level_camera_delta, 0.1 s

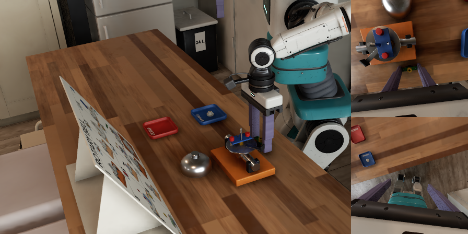R 112 450 1505, 0 100 0, 7 0 100, 128. L 171 684 1015, 0 100 0, -36 0 93, 53. Base. Camera 1616, -5 50 87, 100 9 0

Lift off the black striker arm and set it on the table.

R500500500 L500501500500500500513 B500500500
